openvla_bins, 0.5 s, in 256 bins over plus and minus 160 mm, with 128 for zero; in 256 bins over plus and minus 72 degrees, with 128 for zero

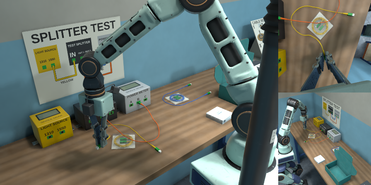R -132 167 876, 4 90 44, 87 19 -46, 8. Base. Camera 617, -4 -89 -45

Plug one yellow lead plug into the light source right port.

86 119 146 130 198 162 0 128 128 128
